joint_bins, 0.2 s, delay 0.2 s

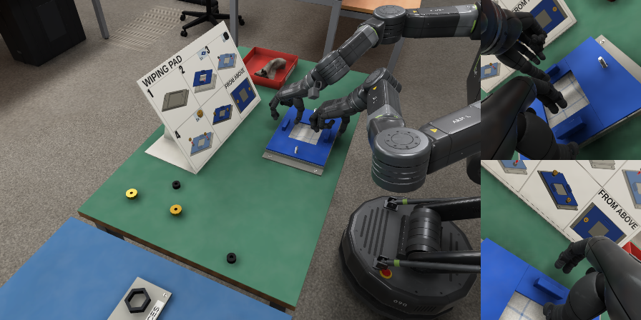R joints 89 -10 -93 64 47 -78 81, 565 157 59, 1 0 -100, 100 -1 1, 50, tips 15 14 124, 24 79 125, 7 79 125, -10 41 66, -22 39 59. L joints 87 51 -95 132 40 -80 86, 428 155 55, 0 0 -100, -100 2 0, 50, tips 15 -14 124, 24 -79 125, 6 -79 125, -9 -40 66, -21 -39 60. Torso joints 224. Base. Camera 351 992 720, 29 -65 -71, -91 -41 0

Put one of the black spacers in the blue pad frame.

134 162 126 170 133 123 134 134 128 128 128 128 128 128 128 128 128 128 128 128 128 128 128 137 120 134 102 144 134 110 134 128 128 128 128 128 128 128 128 128 128 128 128 128 128 128 128 128 128 128
